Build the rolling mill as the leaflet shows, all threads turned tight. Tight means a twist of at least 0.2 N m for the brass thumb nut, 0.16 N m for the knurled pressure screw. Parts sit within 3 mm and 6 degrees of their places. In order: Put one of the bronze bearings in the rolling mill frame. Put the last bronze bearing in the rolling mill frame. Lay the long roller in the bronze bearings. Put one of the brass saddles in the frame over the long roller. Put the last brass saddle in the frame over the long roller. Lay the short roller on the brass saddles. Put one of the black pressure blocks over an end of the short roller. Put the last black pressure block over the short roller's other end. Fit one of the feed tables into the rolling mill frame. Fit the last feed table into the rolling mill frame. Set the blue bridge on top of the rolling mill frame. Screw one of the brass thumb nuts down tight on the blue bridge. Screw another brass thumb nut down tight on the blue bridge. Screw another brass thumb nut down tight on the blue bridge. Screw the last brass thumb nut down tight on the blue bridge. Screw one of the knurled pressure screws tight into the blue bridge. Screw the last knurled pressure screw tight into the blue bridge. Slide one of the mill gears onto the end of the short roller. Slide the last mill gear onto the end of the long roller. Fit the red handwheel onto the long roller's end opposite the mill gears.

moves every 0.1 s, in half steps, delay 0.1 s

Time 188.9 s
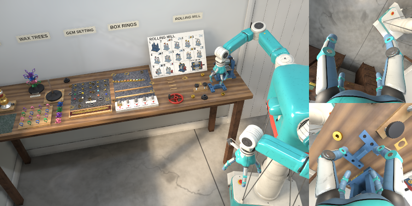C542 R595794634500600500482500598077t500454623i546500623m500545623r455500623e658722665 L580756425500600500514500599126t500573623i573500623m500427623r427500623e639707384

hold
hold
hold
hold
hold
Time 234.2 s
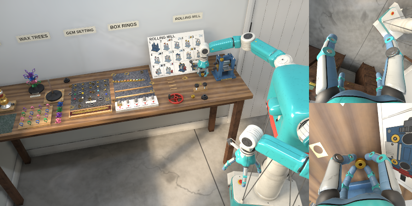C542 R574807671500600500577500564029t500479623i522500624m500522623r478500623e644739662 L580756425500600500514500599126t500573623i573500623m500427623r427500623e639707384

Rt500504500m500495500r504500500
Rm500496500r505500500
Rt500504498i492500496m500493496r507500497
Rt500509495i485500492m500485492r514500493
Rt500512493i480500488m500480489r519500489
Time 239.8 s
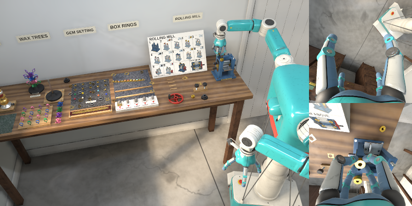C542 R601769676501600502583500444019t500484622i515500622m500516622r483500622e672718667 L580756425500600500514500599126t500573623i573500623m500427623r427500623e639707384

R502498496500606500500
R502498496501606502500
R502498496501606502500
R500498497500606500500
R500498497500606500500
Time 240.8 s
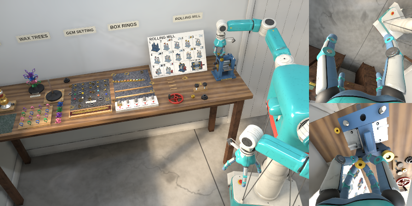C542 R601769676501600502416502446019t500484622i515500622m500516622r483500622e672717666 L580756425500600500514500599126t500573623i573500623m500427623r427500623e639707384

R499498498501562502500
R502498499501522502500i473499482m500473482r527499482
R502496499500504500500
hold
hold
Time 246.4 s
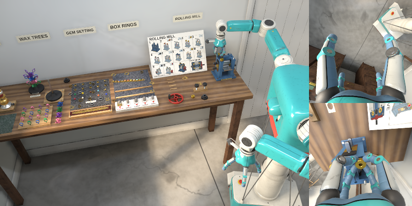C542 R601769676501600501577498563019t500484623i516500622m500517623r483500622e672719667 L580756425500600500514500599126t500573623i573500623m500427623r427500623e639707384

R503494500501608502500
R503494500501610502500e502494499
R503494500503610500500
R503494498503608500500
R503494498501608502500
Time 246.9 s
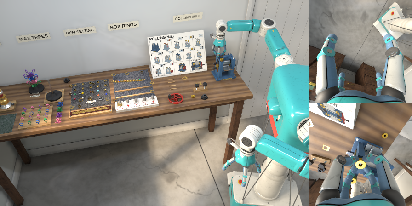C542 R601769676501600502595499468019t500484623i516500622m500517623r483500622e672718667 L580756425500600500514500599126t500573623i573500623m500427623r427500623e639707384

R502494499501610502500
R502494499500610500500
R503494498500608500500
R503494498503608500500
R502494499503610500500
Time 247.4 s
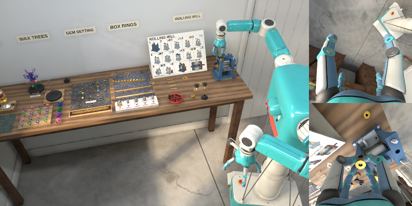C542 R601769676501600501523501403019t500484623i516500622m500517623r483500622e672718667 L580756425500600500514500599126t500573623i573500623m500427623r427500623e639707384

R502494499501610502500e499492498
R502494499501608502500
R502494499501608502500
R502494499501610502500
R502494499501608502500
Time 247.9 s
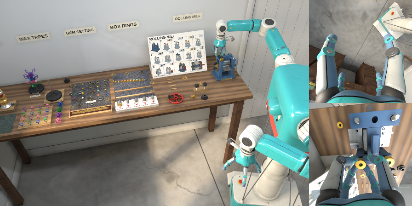C542 R601769676501600501430502429019t500484623i516500622m500517623r484500622e672717666 L580756425500600500514500599126t500573623i573500623m500427623r427500623e639707384

R502494499500602500500
R502494499500564500500
hold
R502494499500504500500
hold
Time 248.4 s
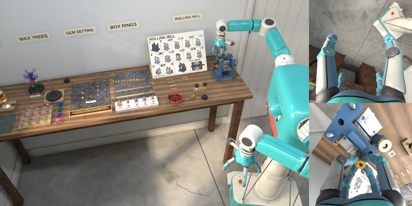C542 R601769676501600501402501480019t500484623i516500622m500517623r484500622e672717666 L580756425500600500514500599126t500573623i573500623m500427623r427500623e639707384

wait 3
R502492499
R500490497
hold
hold
R500490497501494502500t500511494i484500492m500484491r515500492
R500490500500482500500t500499500i499500500m500499500r501500500
R500490500500446500500t500499500i501500500m500501500r499500500
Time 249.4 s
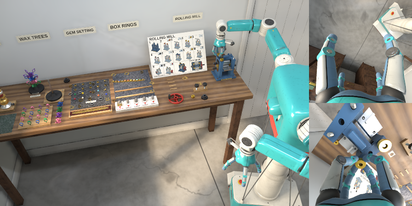C542 R601769676501600501403501476020t500484623i517500623m500517623r483500622e672717666 L580756426500600500514500599126t500573623i573500623m500427623r427500623e639707384

R502490499500410500500t500498500i502500500m500503500r498500500
R502492499499394498500t500498499i502500499m500504499r497500499
R502496499499390498500i502500499
R502498499499388498500
R503496500499388498500t500498500i502500500m500501500r499500500
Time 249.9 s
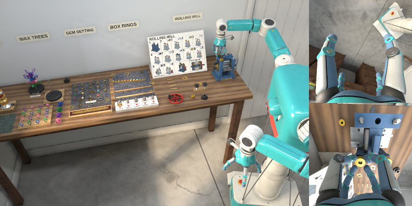C542 R601768676501600501454502411028t500480623i520500622m500521622r480500622e672718666 L580756425500600500514500599126t500573623i573500623m500427623r427500623e639707384

R503496500499390498500m500500501r499500501
R502498499499390498500m500501501e500492497
R500498500499390498500i501500501r499500501
R500496500498388501500
R503500500497390500500
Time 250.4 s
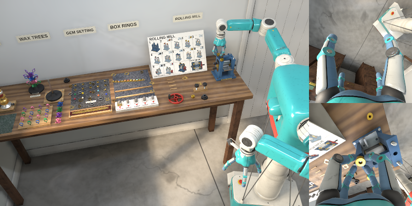C542 R601767676502600501553500415030t500478623i522500623m500522623r478500623e672717666 L580756425500600500514500599126t500573623i573500623m500427623r427500623e639707384

R503498500499390498500
R500498500500388500500
R500498500500388500500
R503498500499390498500
R503496500499390498500
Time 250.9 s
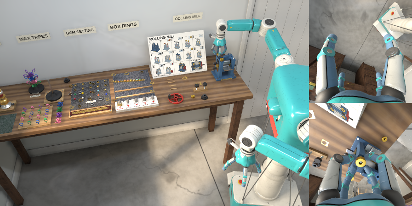C542 R601767676501600502600499502030t500478623i522500623m500522623r478500623e672718666 L580756425500600500514500599126t500573623i573500623m500427623r427500623e639707384

R502496499497390500500
R502498499497390500500
R500498500499390498500
R500498500499390498500
R500498500497388500500
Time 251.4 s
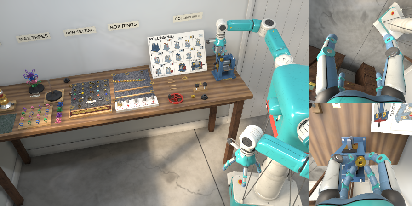C542 R601767676502600502550498587030t500478623i522500623m500522623r478500623e672718667 L580756425500600500514500599126t500573623i573500623m500427623r427500623e639707384

R503498500497390500500
R503498500500390500500e502494499
R502498499500388500500
R500498500497388500500
R500502500499390498500
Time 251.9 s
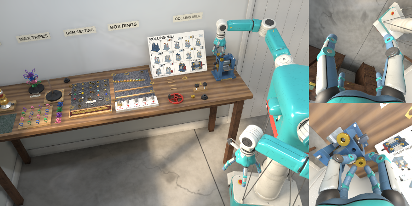C542 R601768676501600502451499587030t500478623i522500623m500522623r478500623e672718667 L580756425500600500514500599126t500573623i573500623m500427623r427500623e639707384

R500502500499390498500
R502500499499396498500
R503498500500436500500
R503498500500476500500
hold
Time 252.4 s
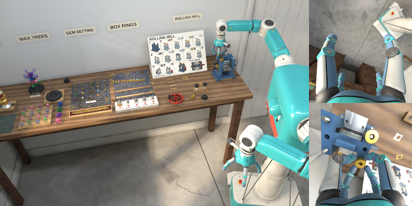C542 R601768676501600502403501526030t500478623i522500623m500522623r478500623e672719667 L580756425500600500514500599126t500573623i573500623m500427623r427500623e639707384

hold
hold
hold
R500498500
R500500500
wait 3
R501498502500504500500t500504500i495500500m500495500r504500500
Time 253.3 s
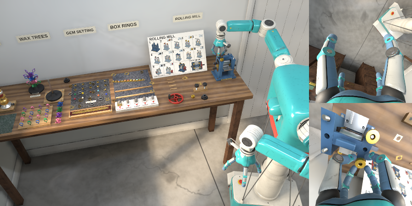C542 R601769676502600502403501525030t500478623i522500623m500522623r478500623e672719667 L580756425500600500514500599126t500573623i573500623m500427623r427500623e639707384

R501498502500510500500
R502498499500520500500i494500500m500495500r505500500
R502498499500534500500t500504500m500495500r505500500
R500498500501562502500t500501500i498500499m500498500r501500500
R500498500501592502500t500508496i486500493m500486493r513500493
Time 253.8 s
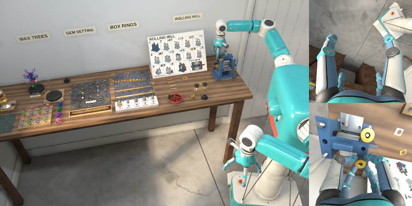C542 R601769676502600501411501545023t500482623i518500624m500518624r482500624e672719667 L580756425500600500514500599126t500573623i573500623m500427623r427500623e639707384

R502498499501606502500t500516491i475500485m500476485r524500485
R502498499501608502500t500521487i469500479m500469479r531500479
R502496499501608502500m500471480
R502496499501608502500r529500480e499492498
R502496499501608502500
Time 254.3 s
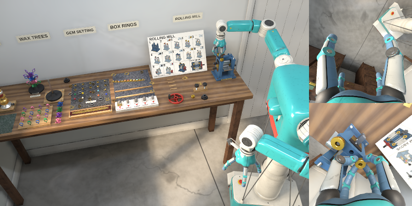C542 R601769676501600501487499599019t500484622i516500623m500516622r483500622e672719667 L580756425500600500514500599126t500573623i573500623m500427623r427500623e639707384

R502494499501610502500
R502494499501610502500
R502494499501610502500
R502494499501608502500
R502494499500608500500
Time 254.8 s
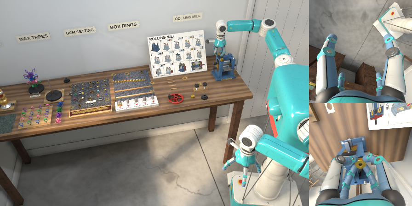C542 R601769676501600501578498563019t500484622i516500623m500516622r483500622e672718667 L580756425500600500514500599126t500573623i573500623m500427623r427500623e639707384

R500494500500608500500
R502494499503608500500
R502494499503608500500
R500494500501610502500
R500494500501610502500
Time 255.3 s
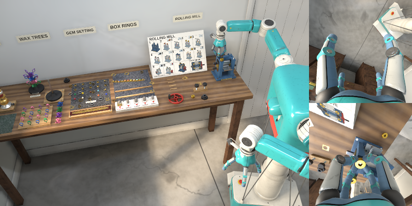C542 R601769676502600501595499468019t500484622i516500623m500516623r483500622e672718667 L580756425500600500514500599126t500573623i573500623m500427623r427500623e639707384

R502494499503610500500
R500494500503608500500e499494498
R500494500501608502500
R500494500501608502500
R500494500501608502500
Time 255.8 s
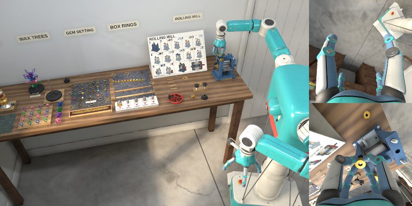C542 R601769676501600501523501403019t500484622i516500623m500516622r484500622e672718666 L580756425500600500514500599126t500573623i573500623m500427623r427500623e639707384

R500494500503610500500
R500494500503610500500
R500494500501610502500
R500494500501608502500
R500494500501608502500
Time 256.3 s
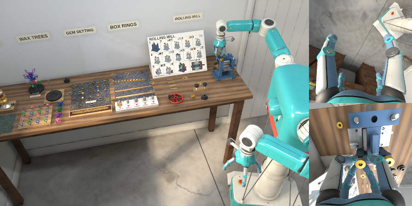C542 R601769676501600501430502429019t500484622i516500623m500516622r484500622e672718667 L580756425500600500514500599126t500573623i573500623m500427623r427500623e639707384

R500494500501602502500
R500494500501564502500
R500494500500524500500
hold
hold
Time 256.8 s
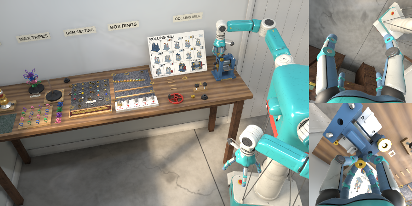C542 R601769676501600501402502481019t500483622i516500623m500516622r484500622e672718667 L580756425500600500514500599126t500573623i573500623m500427623r427500623e639707384

R502492499500494500500t500515492i477500486m500477486r522500487
R502492499500480500500t500505497i491500496m500492496r508500496
R502492499500444500500t500499500i501500500m500501500r499500500e500490497
R502490499500410500500t500498500i502500500m500502500r498500500e500490497
R503490500500394500500t500497500i503500500m500503500r498500500e500498500
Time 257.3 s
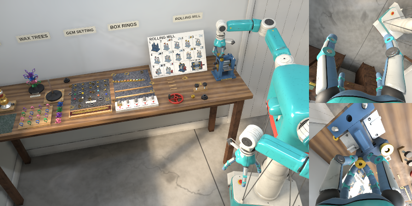C542 R601769676501600501411502454023t500481622i518500623m500518623r481500623e672717666 L580756425500600500514500599126t500573623i573500623m500427623r427500623e639707384

R503494500499390498500r498500500
R501498502499388498500
R500498500499388498500t500501500i502500500m500502500
R502498499499390498500t500499500i503500500m500502500r498500500
R502498499499390498500m500502500
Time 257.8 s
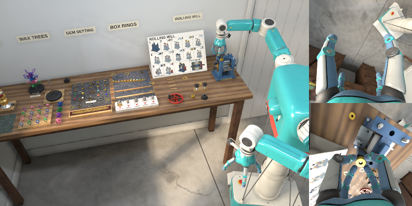C542 R601768676501600501494502400028t500480622i521500623m500521623r479500623e672717666 L580756425500600500514500599126t500573623i573500623m500427623r427500623e639707384

R502498499499390498500t500498501m500502500
R502498499497390500500r499500500
R503498500497388500500
R503496500500388500500
R500496500500390500500
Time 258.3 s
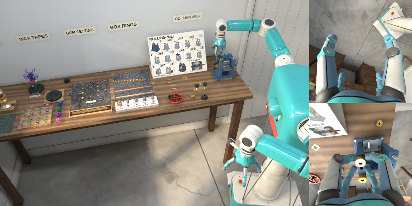C542 R601768676501600501583499444032t500478623i523500623m500523623r478500623e672718667 L580756425500600500514500599126t500573623i573500623m500427623r427500623e639707384

R500498500499390498500
R500498500499390498500e499494498
R503498500497390500500
R502496499497390500500
R503498500499390498500
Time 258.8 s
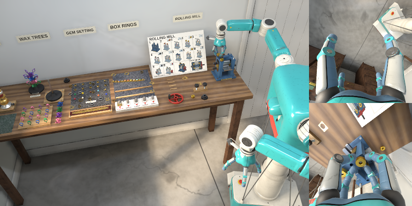C542 R601768676501600501591498541032t500478623i523500623m500523623r478500623e672717666 L580756425500600500514500599126t500573623i573500623m500427623r427500623e639707384

R500500500499388498500
R502500499497390500500
R502500499497390500500
R503500500498388501500
R500500500500390500500
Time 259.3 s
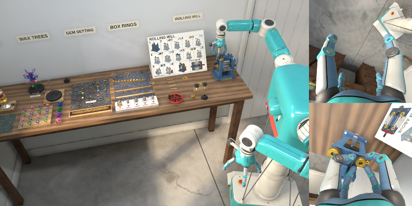C542 R601768676502600501511499599032t500478623i523500623m500523623r478500623e672718667 L580756425500600500514500599126t500573623i573500623m500427623r427500623e639707384

R500500500499398498500
R500500500499434498500
hold
R503496500
hold
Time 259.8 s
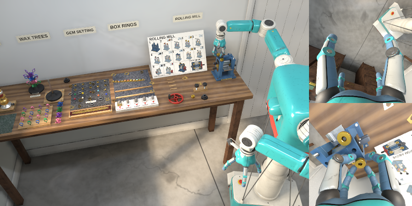C542 R601769676502600501453499588032t500478623i523500623m500523623r478500623e672719667 L580756425500600500514500599126t500573623i573500623m500427623r427500623e639707384

hold
hold
R500498500500504500500t500505500i495500500m500496500r504500500
R500498500500508500500
R502498499500518500500t500505500i495500500m500496500r504500500
R503498500501532502500t500506500i494500500m500496500r504500500
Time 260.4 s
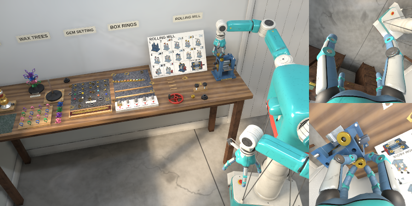C542 R601769676502600501456500590026t500481623i520500623m500521623r480500623e672719667 L580756425500600500514500599126t500573623i573500623m500427623r427500623e639707384

R501498502501558502500t500500499i494500500m500495500r504500500
R501498502501582502500t500499499i499500499m500501500r505500500
R500498500500592500500t500516491i478500487m500480489r520500489
R502498499500594500500t500530480i462500468m500463471r537500470e499494498
R502496499501594502500t500532477i459500463m500461466r539500464
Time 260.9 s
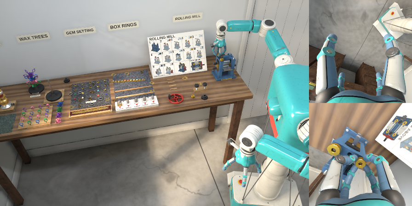C542 R601769676501600501513499599021t500483623i517500623m500517623r483500623e672719667 L580756425500600500514500599126t500573623i573500623m500427623r427500623e639707384

R502496499503594500500t500528481i463500470m500465472r535500471
R503496500503596500500
R503494500501596502500
R503494500501594502500
R503494500501594502500t500530478i460500464m500462467r538500466
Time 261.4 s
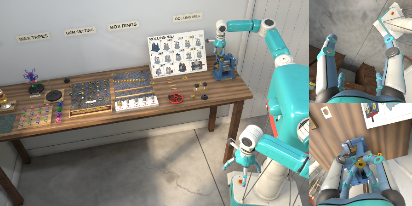C542 R601769676501600501585498553018t500485622i516500623m500517622r484500622e672718667 L580756425500600500514500599126t500573623i573500623m500427623r427500623e639707384

R503494500501594502500t500533474i457500458m500459461r541500460
R503494500501592502500i458500459r540500461
R502494499502580499500i458500458r541500460
R502494499502564499500t500529479i462500466m500463469r537500468
R502494499500556500500t500528480i462500467m500464470r536500469
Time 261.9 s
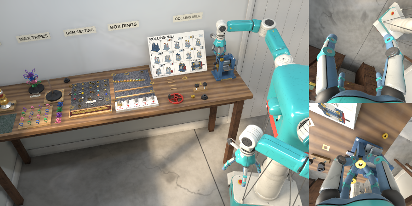C542 R601769676501600501596499473018t500485622i516500622m500516622r484500622e672718667 L580756425500600500514500599126t500573623i573500623m500427623r427500623e639707384

R502494499501556502500t500527481i463500470m500465472r535500471
R502494499501556502500
R502494499500556500500
R502494499500556500500
R502494499500556500500e500492497
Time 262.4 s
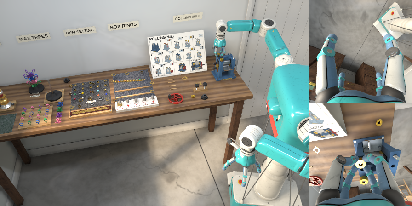C542 R601769676501600501569500428018t500485622i516500623m500516622r484500622e672718667 L580756425500600500514500599126t500573623i573500623m500427623r427500623e639707384

R502494499503556500500
R502494499503556500500
R502494499500556500500
R502494499500556500500
R502494499501556502500t500530478i460499464m500462467r538499466
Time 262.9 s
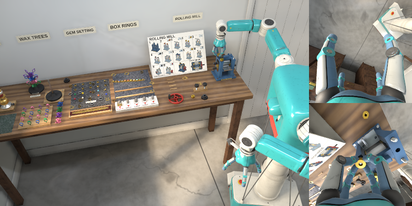C542 R601769676501600501524501403018t500485622i516500623m500516622r484500622e672717666 L580756425500600500514500599126t500573623i573500623m500427623r427500623e639707384

R502494499501556502500t500532474i458499458m500459461r541499460
R502494499500556500500t500535470i456500451m500457455r543500453
R502494499500554500500
R502494499500540500500
R502494499500528500500r542499454
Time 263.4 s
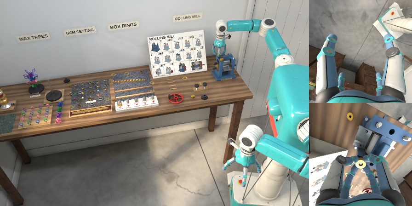C542 R601769676501600501474502404018t500485622i516500623m500516622r484500622e672718666 L580756425500600500514500599126t500573623i573500623m500427623r427500623e639707384

R502494499500522500500
R502496499500496500500
hold
hold
hold
